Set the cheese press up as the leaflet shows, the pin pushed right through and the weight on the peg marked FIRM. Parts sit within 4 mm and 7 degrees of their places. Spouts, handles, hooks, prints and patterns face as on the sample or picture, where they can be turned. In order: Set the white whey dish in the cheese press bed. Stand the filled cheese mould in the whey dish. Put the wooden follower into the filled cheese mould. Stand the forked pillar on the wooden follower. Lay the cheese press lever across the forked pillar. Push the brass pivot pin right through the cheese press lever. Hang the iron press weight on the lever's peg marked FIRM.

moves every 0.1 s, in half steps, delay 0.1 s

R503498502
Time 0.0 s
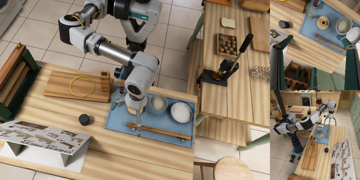C561 R514712333500600500596500473175t500404700i583548700m417548700e450651398

B499505500
B496518500
B493533500
B491541500
B492538500
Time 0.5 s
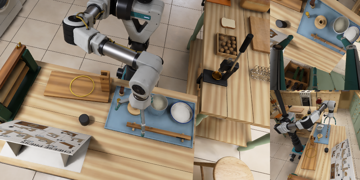C561 R521712333501600500596499473175t500404700i583548700m417548700e457652398

B494525500
hold
hold
hold
R484496506
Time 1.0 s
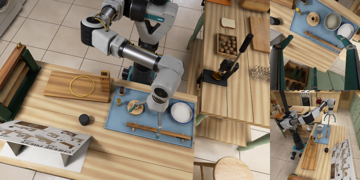C561 R531712332500600500596500473175t500404700i583548700m417548700e466651398

hold
hold
hold
hold
hold
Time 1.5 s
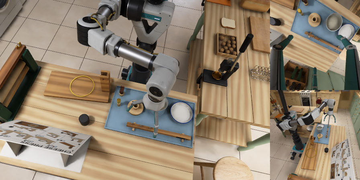C561 R532712332500600500596500473175t500404700i583548700m417548700e468652397

hold
hold
R516500509500502500500t500505500i496498500m504498500 B500500500
R533506515500506500500t500510500i491495500m509495500
R558516528500510500500t500512500i490494500m510494500
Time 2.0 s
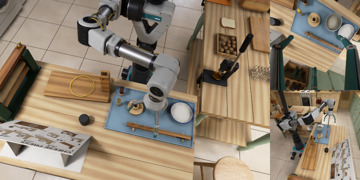C561 R533712333500600500596500472167t500410700i578545700m422545700e468652397

R577528536500512500500i495497500m505497500
R595540546500516500500t500511502i487492503m513492503
R607550552500518500500t500501500i499500500m501500500e553508486
R617558556500520500500t500504501i495497501m505497501
R619560557500520500500t500519501i478487501m522487501
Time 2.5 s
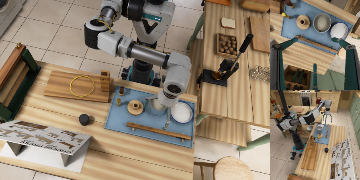C561 R552721341500600500592500461145t500421701i568539701m432539701e477653395

R619562557500520500500t500500499i500500499m500500499
R617564556500520500500t500492498i509505497m491505497
R615566555500520500500e576524492
R612568555498518499500i505503499m495503499e579520494
R603568551498518499500
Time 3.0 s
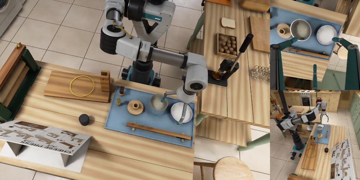C561 R573733352499600500586501450145t500421700i568539699m432539699e490656393

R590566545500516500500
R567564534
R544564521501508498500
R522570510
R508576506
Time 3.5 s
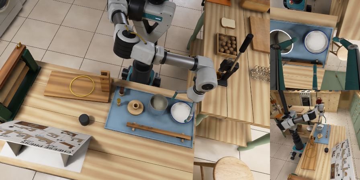C561 R588747359499600500581501442147t500420700i569540700m431540700e503662392

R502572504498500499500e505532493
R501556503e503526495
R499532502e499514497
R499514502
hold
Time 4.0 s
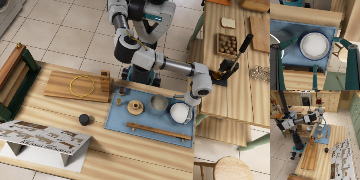C561 R589760359500600500581500442147t500420700i569540700m431540700e504668391

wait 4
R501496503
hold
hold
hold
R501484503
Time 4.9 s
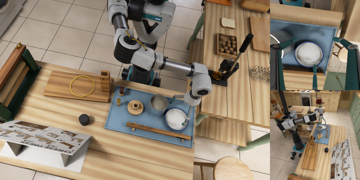C561 R589759359500600500581500442147t500420700i569540700m431540700e504668391

R501468503500498500500
R498448499500492500500
R495438497500486500500
R491440489500478500500
R487450487500472500500
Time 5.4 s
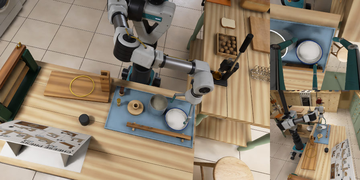C561 R588751359500600500584500446147t500420700i569540700m431540700e503665391

R485462483500464500500e490492500
R484472481500458500500e493494500
R481482478500456500500
R480492479500454500500
R481506478500454500500
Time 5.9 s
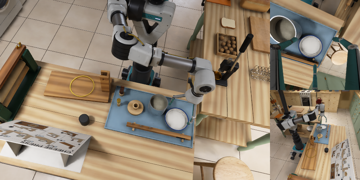C561 R586745355500600500594500467147t500420700i569540700m431540700e501663392

R481518478499454502500
R484530481499458502500
R486540485499464502500
R489552488500472500500
R491562492500480500500e496534495
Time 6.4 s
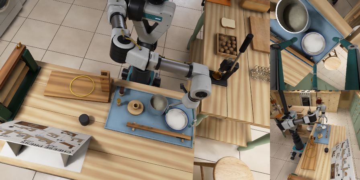C561 R582749350500600500600500498147t500420700i569540700m431540700e499668390

R495560494500488500500
R498550499
R499530502
R501514503
hold
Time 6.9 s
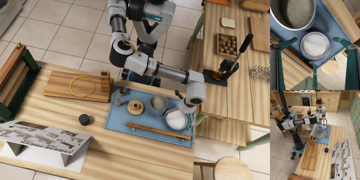C561 R581760349500600500600500507147t500420700i569540700m431540700e499674389

hold
hold
R502506501
R502514501
R502522501500498500500
R502526501
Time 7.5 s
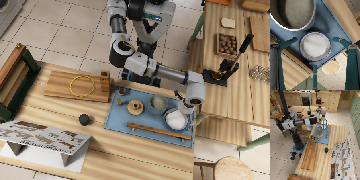C561 R581763349500600500600500507147t500420700i569540700m431540700e499676389

R502524501
R502522501
R502514501
hold
hold
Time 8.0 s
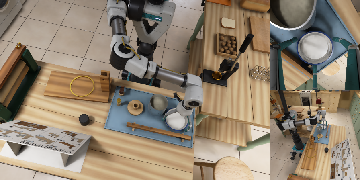C561 R581767349500600500600500508147t500420700i569540700m431540700e499678389

R501498503
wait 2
Rt500505500i496498500m504498500
hold
Rt500505500i496498500m504498500
Rt500505500i496498500m504498500
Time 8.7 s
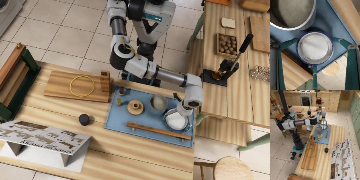C561 R581767349500600500600500508140t500424700i566538700m434538700e499678389

Rt500505500i496498500m504498500
Rt500500501i496498500m504497500
Rt500504501i495497501m505497501
Rt500514501i484491502m516490502
Rt500524500i473484501m528484501
Rt500526500i469482500m532481500
R502490501i469481500
R501476503t500523500m531479500
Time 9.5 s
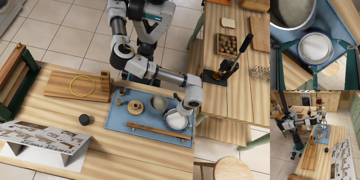C561 R581768349500600500600500508129t500431700i561536700m438537700e499678389

R501452503
R501426503e497456505
R498400503
R492378504
R483368508
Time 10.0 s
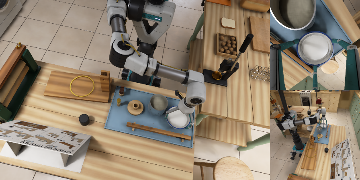C561 R581758349500600500600500508129t500431699i561536700m438537700e499672390

R469364513e465432512
R453370519e454432514
R437376525500498500500e438434516
R424386530e420440521
R411396534500498500500e411444524
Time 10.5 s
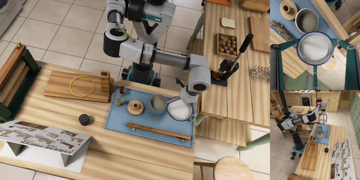C561 R572729352500600500600500508129t500431699i561536700m438537700e487656393

R401408539500498500500
R394418539
R387426541502496501500
R383434543e392472540
R382442545e391478546
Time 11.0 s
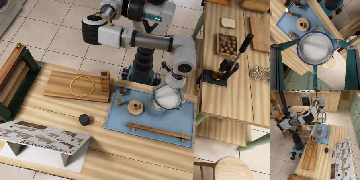C561 R553713358501600499600499510129t500431699i561536700m438537700e470648398

R379450546502498501500e389482552
R376456546502496501500e389492555
R376464546e392498559
R375470545501496503500e391508563
R373478547e396512567
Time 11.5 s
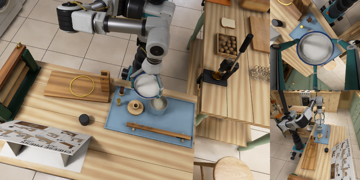C561 R527703367501600500599499512129t500431699i561536700m438537700e446645409

R373482547e397518572
R372490548502498501500e397524580
R372496548502496501500e401528585
R372504548e405534590
R373512547502496501500e409540593
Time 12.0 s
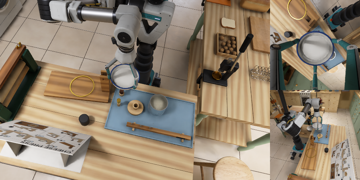C561 R497700378500600500599500514129t500431699i561536700m438537700e421650428

R375520548e416546595
R376528546501496503500e420552598
R379538546e427558600
R383550543e433560605
R387560541500498500500
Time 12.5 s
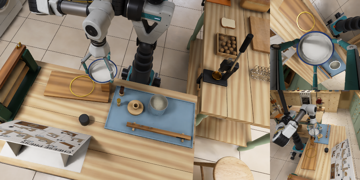C561 R473705386500600500599500517129t500431699i561536700m438537700e407658444

R395572540i471480500
R402582537500498500500
R412594532501498503500
R424604530501498503500
R438614523
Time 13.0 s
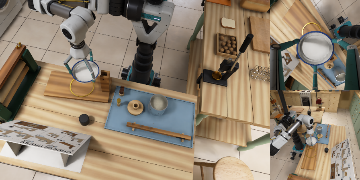C561 R449723394501600500598500518129t500431699i561536700m438537700e396673467

R450622519e485548567
R465620515499498502500
R478612511i470482500
R487592508
R492570504
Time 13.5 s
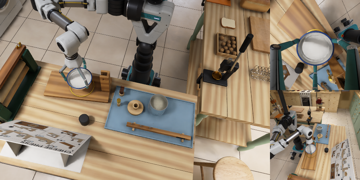C561 R440748397500600500598500519129t500431699i561536700m438537700e394682477

R498544503
hold
hold
hold
hold
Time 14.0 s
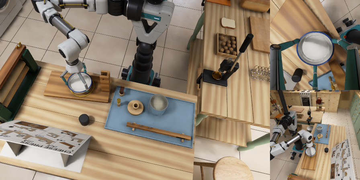C561 R439756398500600500598500519129t500431699i561536700m438537700e394684478

hold
hold
R504496501
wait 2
R509508501
R515520503501500498500
R515530503
R511532502
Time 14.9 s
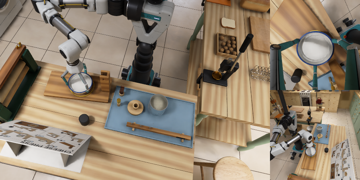C561 R440757398500600500598500519129t500431699i561536700m438537700e394685477

R506526502
R503520502
R503512502
R503510502
hold
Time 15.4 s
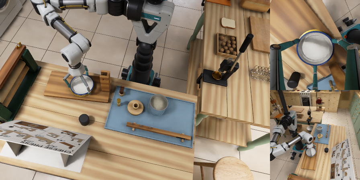C561 R441763398501600500598499519129t500431699i561536700m438537700e394686477

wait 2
Rt499518501i478486500m523484501
R502496501t500506501i493495501m508495501
Rt500499500i501500500m499500500
R502494501t500499500i501501500m499501500
R502492501t500499500i501501500m499501500
R504488501t500498500i501501500m499501500
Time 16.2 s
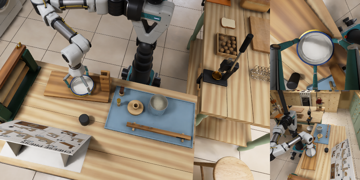C561 R441764398501600500598499519134t500428699i563538700m436538700e394687477

R504476501t500493500i505502500m495502500
R507460500t500491500i507503500m493503500
R516436499t500495500i505502500m495501500
R525414495i501500500m500499500e502470487
R540394491t500501500
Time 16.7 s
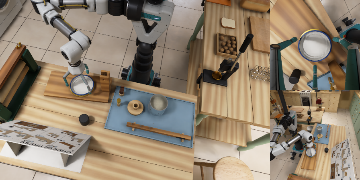C561 R442755398501600500598499519148t500420699i569540700m430541700e394684475

R553380486
R568378481
R582384479
R597398475e527444412
R611412472
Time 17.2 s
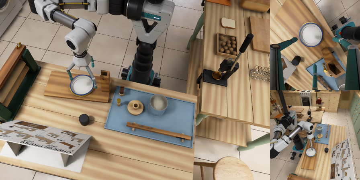C561 R454734394500600500598500519146t500421699i569540700m431540700e396677466

R624432468
R632448467
R636468465e560460388
R639482464e569462389
R640496462
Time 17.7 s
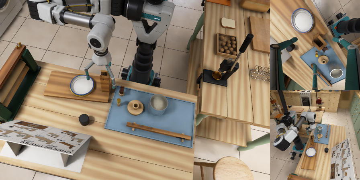C561 R482722386500600500598500519146t500421699i569540700m431540700e409663438

R641506464
R640516462
R639524464e588498403
R636532465e591500410
R635538466e597506416
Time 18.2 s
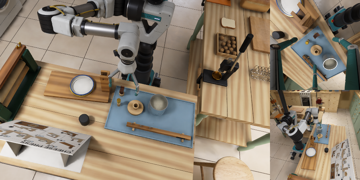C561 R511725378500600501598500519146t500421699i569540700m431540700e428660415

R634546468e603512420
R632550467e604518426
R629554467
R626556468
R614556472
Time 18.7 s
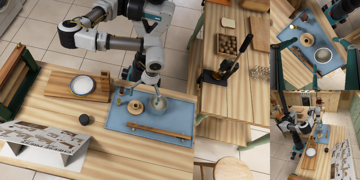C561 R535735372500600501598500519146t500421699i569540700m431540700e446662402

R599552476
R576544482
R552534487
R531520494
hold
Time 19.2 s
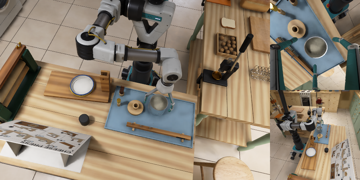C561 R552744367500600501598500519146t500421699i569540700m431540700e464668394

hold
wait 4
R502500501
hold
hold
R502510501t500506500i496498500m504497500
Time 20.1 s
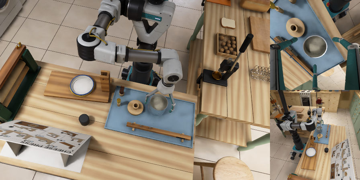C561 R553745367501600500598499519146t500421699i569540700m431540700e465669393

R501522503t500512500i491495500m509495500
R502534504t500513500i491494500m510494500e502514497
R501538503499500502500t500511500i491494500m510494500
R502536501t500506500i497498500m504498500
R502534501i496498500m504498500
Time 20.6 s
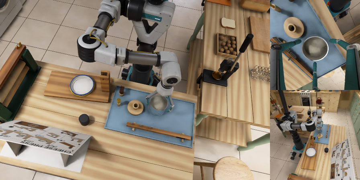C561 R553752367500600500598500519116t500438699i557533700m444532700e465672393

R503522502t500501500i499500500m501500500
Rt500507500i492495500m509495500
Rt500501500i499499500m502499500
Rt500498500i499500500
hold
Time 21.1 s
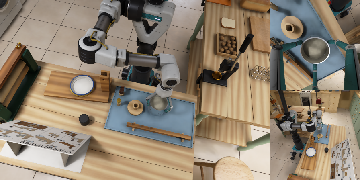C561 R553755367500600500598500519106t500441699i553530700m449530700e465673392

hold
Rt500505500i496498500m504498500
hold
Rt500505500i496498500m504498500
Rt500505500i496497500m504497500
Rt500501500m500499500
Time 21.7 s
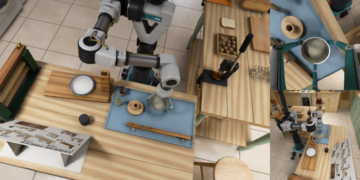C561 R553755367500600500598500519098t500445699i548528700m452528700e465674392

Rt500505500i494496500m506496500
Rt500518499i479488498m522487498
Rt500530496i465479494m537479494
R499492502t500534494i459476491m542476491
R496478502t500533495m541476491
R485456507
R469432510t500531496i460474491m541475491
R450408517500498500500
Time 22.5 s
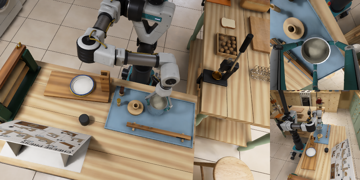C561 R551752368500600500598500519096t500447699i547529700m453529700e464672393

R432394521e435444535
R421388523e430442542
R414390526502498501500
R409394530502496501500
R405398529
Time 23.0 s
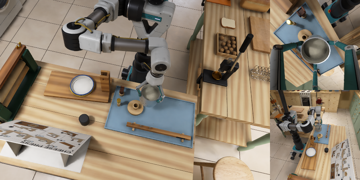C561 R534729372500600500598500521096t500447699i547529700m453529700e447660402

R399402530499496502500e416460566
R395408532e415468570
R390414534500496500500e415476575
R387422534502496501500e415486578
R384428535502496501500e420488581
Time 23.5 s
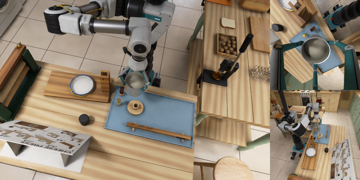C561 R514713378500600500597500523096t500447699i547529700m453529700e433655413

R383436536e422494585
R377444537501496503500e421498594
R375452538e422494607
R372464538500496500500e426500612
R371476540502496501500e429514611
